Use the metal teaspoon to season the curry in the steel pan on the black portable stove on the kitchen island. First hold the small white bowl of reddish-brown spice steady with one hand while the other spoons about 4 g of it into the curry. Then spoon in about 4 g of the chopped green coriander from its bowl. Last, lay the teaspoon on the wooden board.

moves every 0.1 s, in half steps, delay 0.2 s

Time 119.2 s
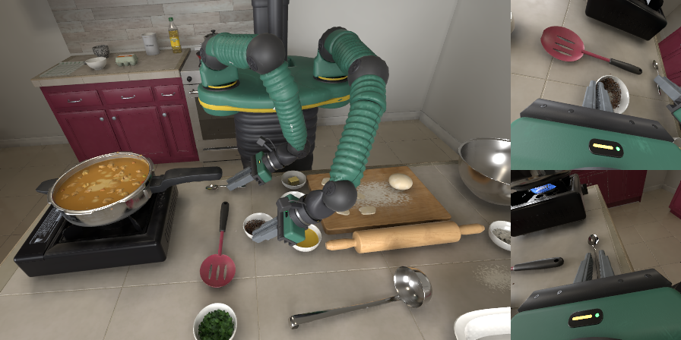C537 R469655432414550494492499600016e504547427 L493651372431570518505479598004e565561421

hold
R500500503500500500484
hold
hold
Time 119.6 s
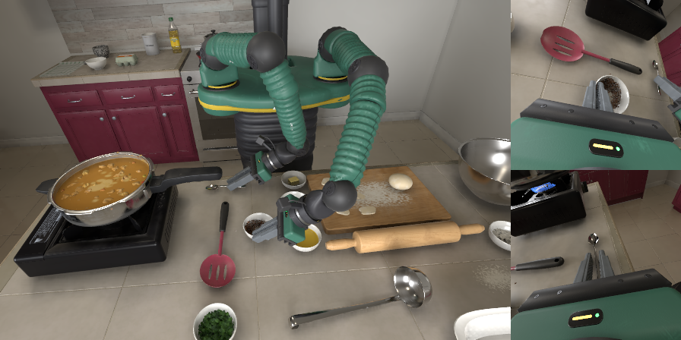C537 R469655432414551493491500600016e504546428 L493651372431570518505479598004e565561421

hold
hold
hold
hold
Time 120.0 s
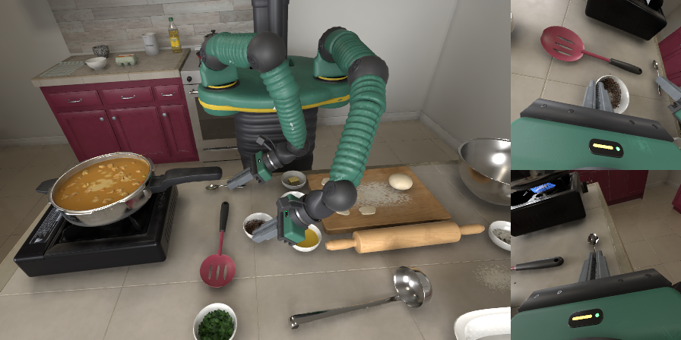C537 R469655432414551493491500600006e504547428 L493651372431570518505479598004e565561421

hold
hold
hold
R499492499499500496500
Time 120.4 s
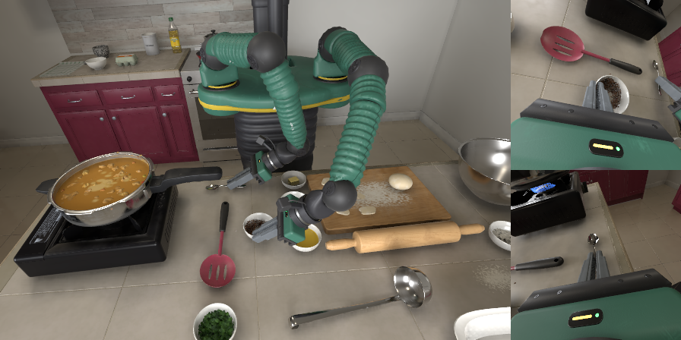C537 R469655432414551493491500600006e504547428 L493651372431570518505479598004e565561421

R499482499500500494500
R500468500500498492500
R506458500502498490500
R517454495504494486500
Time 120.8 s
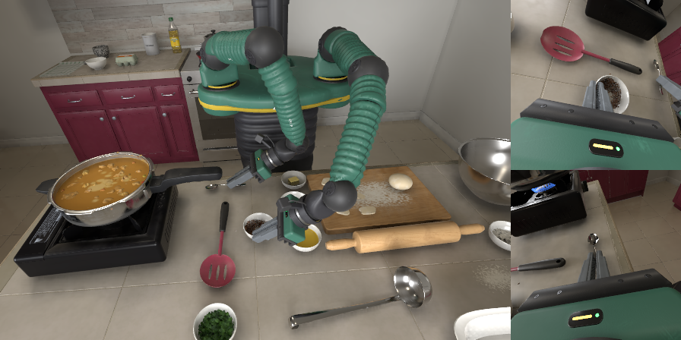C537 R469653431416554492491500600006e503544428 L493651372431570518505479598004e565561421

R530454486505486485500
R547460474508480485500
R560468468511474485500
R566472465511470485500
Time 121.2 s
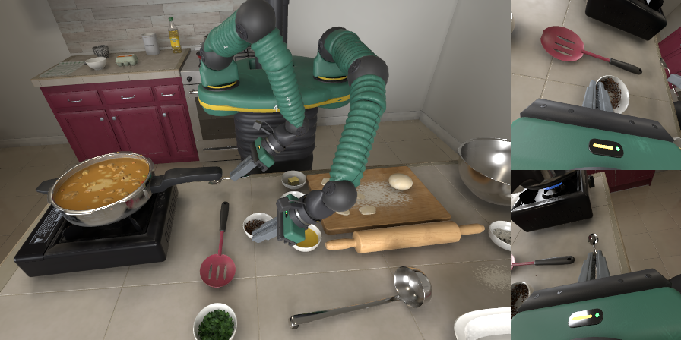C537 R474644429423563488483499599006e498530430 L493651372431570518505479598004e565561421

R568472462511468485500
R569474460511468485500
R564476458511468485500e477474507
R555478453511464482500e464470505
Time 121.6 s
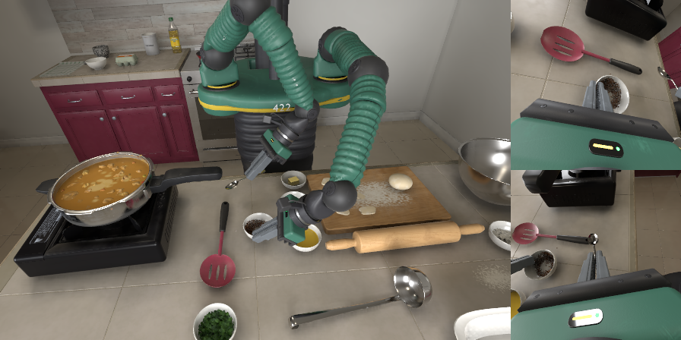C537 R489638421435573478461493592006e496521435 L493651372431570518505479598004e565561421

R544480450512462478500e453466505
R531484445514460474500
R520488442517458471500
R513490443516460472500
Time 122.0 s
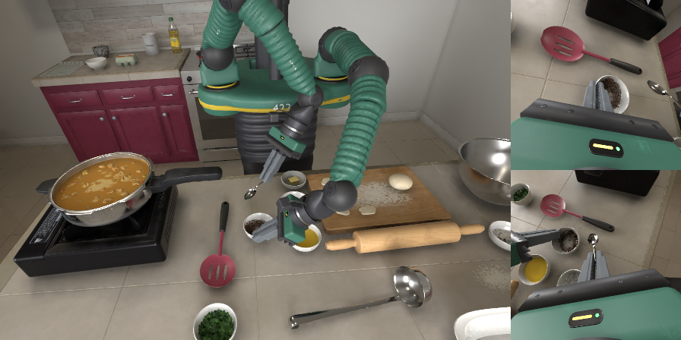C537 R500634410453583470437493577006e489514436 L493651372431570518505479598004e565561421

R507492451513466475500
R502494463511476482500
R501496477506484489500
R501498489
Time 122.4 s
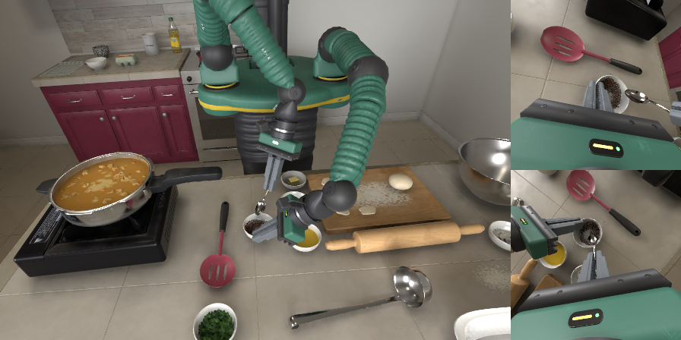C537 R503632398478593470418499557006e474508437 L493651372431570518505479598004e565561421

R500498497500498497500
hold
hold
hold
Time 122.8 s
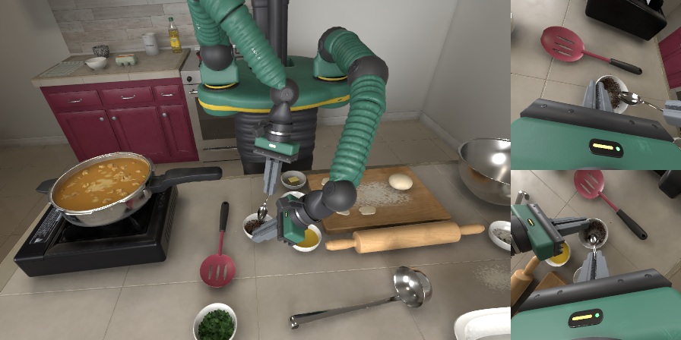C537 R503632395484594471415501552006e469508437 L493651372431570518505479598004e565561421

hold
hold
hold
hold
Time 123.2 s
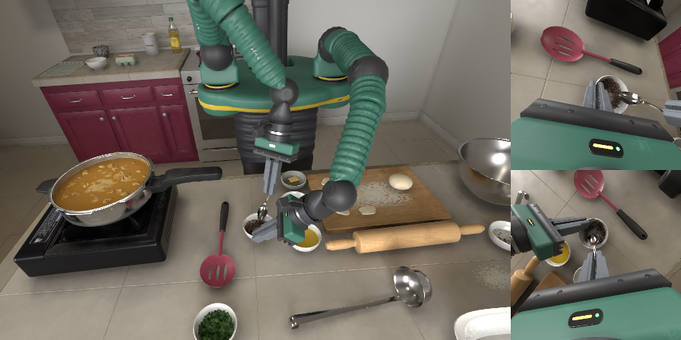C537 R503632395484594471415501552006e469508437 L493651372431570518505479598004e565561421

Re488510489
Re477516483
Re475520482
R506498495500508492500
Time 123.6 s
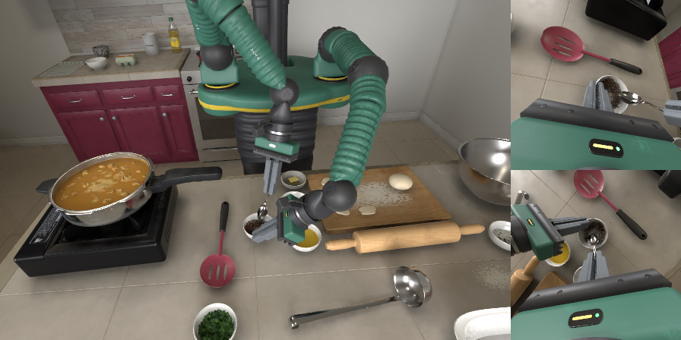C537 R503632395484594472415501552006e468508436 L493651372431570518505479598004e565561421

R515498489502516482500
R519500485503518476500
R516502485503518476500
R510514491502512485500
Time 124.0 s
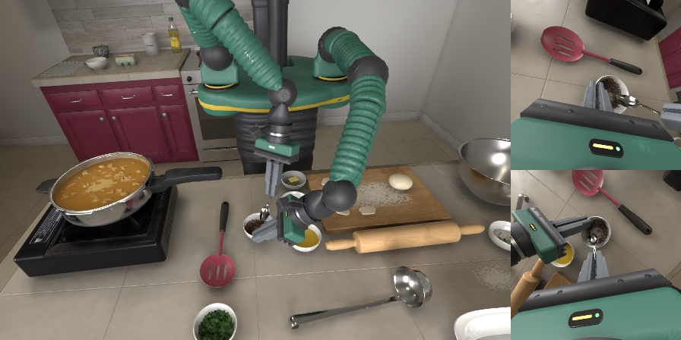C537 R505633394490596474419507559006e463511434 L493651372431570518505479598004e565561421

R504530499
R501532501499502499500
R501522501
R494520500488510495500
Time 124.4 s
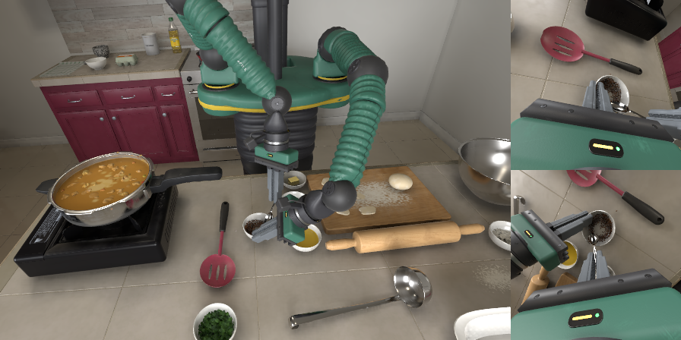C537 R507638391497597476425514564006e461513432 L492651372431570518505479598004e565561421

R490524498471524489500
R484518501467528484500
R483508502471524483500
R482504500475522485500
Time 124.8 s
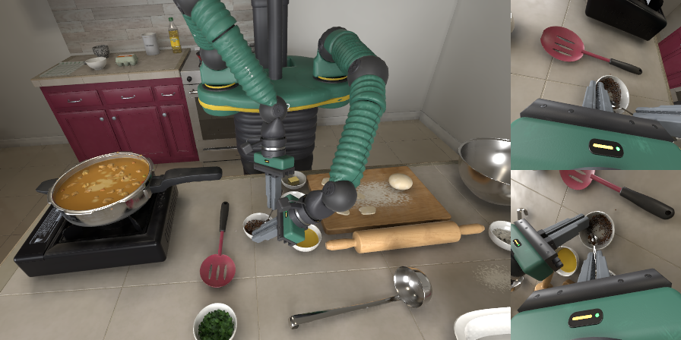C537 R506643391498593463434527570006e465514431 L493651372431570518505479598004e565561421

R481502503481518488500
R483502508485512492500
R485500511487506498500
R487500512
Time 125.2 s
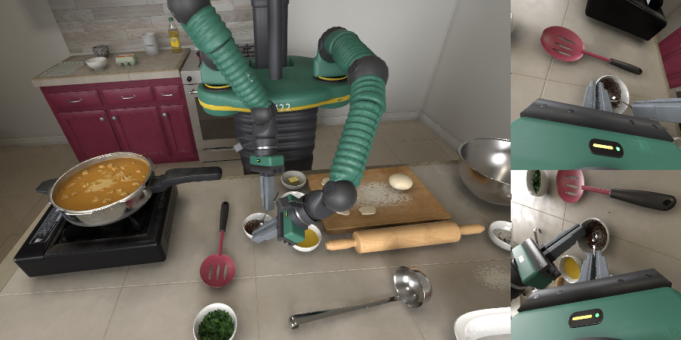C537 R502644391501586448448545573006e462518429 L493651372431570518505479598004e565561421

R485498513
R485496511499500501500
R485496508497500503500
R487496504494500503500
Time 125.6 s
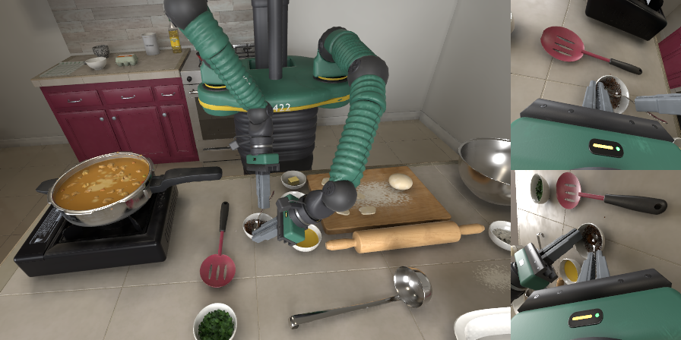C537 R499645393500583444449548571006e460520427 L493651372431570518505479598004e565561421

R489494502496500504500
R490494504497498508500
R493496504496494517500
R497500506497488530500
